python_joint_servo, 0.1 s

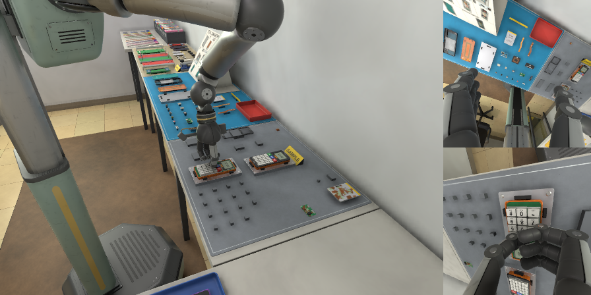R joints 81 50 -128 121 -73 -28 93, 298 -345 36, -9 -30 -95, 32 89 -31, 0, tips 0 13 134, 23 11 108, 0 11 108, -23 11 108. L joints 130 4 -125 74 -72 47 -115, 593 55 430, 0 0 -100, 0 -100 0, 126, tips 0 76 145, 23 -74 147, 0 -74 147, -23 -74 147. Torso joints 882. Base. Camera -113 -866 557, 54 63 -56, 76 -65 0
right.servo_j([1.418, 0.879, -2.229, 2.114, -1.272, -0.484, 1.617])
right.gripper.move(0.000)
right.move_thumb(0.000, 0.013, 0.134)
right.move_index(0.023, 0.011, 0.108)
right.move_middle(0.000, 0.011, 0.108)
right.move_ring(-0.023, 0.011, 0.108)
left.servo_j([2.265, 0.065, -2.190, 1.284, -1.253, 0.816, -2.012])
left.gripper.move(0.126)
left.move_thumb(0.000, 0.076, 0.145)
left.move_index(0.023, -0.074, 0.147)
left.move_middle(0.000, -0.074, 0.147)
left.move_ring(-0.023, -0.074, 0.147)
torso.move(0.882)
base.move(0.000, 0.000, 0.000)

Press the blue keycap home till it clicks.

right.servo_j([1.388, 0.853, -2.240, 2.064, -1.257, -0.485, 1.607])
right.gripper.move(0.009)
right.move_thumb(0.000, -0.016, 0.153)
left.servo_j([2.264, 0.051, -2.197, 1.264, -1.256, 0.828, -2.021])
torso.move(0.880)
